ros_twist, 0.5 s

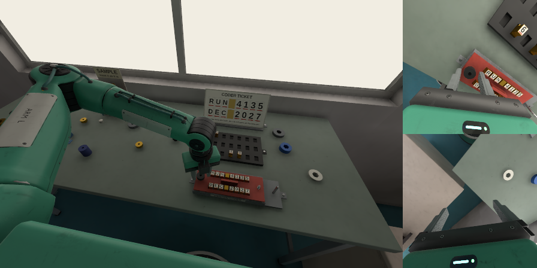R 429 -549 231, -1 -1 -100, 58 81 -1, 110. L 419 62 58, 0 1 -100, 43 -91 -1, 42. Base. Camera 134 11 564, 69 12 -72, 17 -99 0

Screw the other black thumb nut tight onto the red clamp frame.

right_twist: {linear: {x: 0.000, y: 0.000, z: 0.000}, angular: {x: 0.00, y: 0.00, z: 0.00}}
right_gripper: {position: 0.110}
left_twist: {linear: {x: 0.055, y: 0.047, z: 0.107}, angular: {x: 0.01, y: -0.01, z: 0.17}}
left_gripper: {position: 0.046}
cmd_vel: {linear: {x: 0.000, y: 0.000}, angular: {z: 0.000}}
